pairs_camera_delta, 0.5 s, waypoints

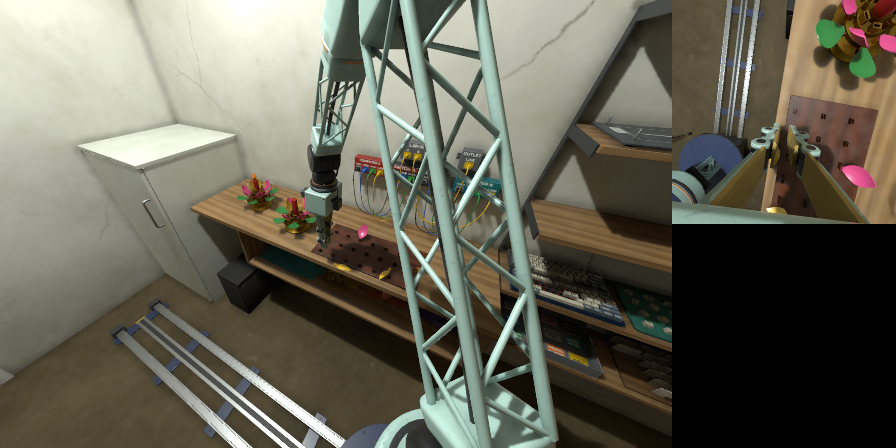R -43 67 883, -2 79 61, 45 -54 71, 16. Base. Head -20 37. Camera 682, 0 -80 -60

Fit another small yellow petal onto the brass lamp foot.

position x=+11 y=+54 z=+5 rotation rx=-0.5 ry=-1.5 rz=-2.3 | base forward=+0 left=+0 turn_left=+0.0
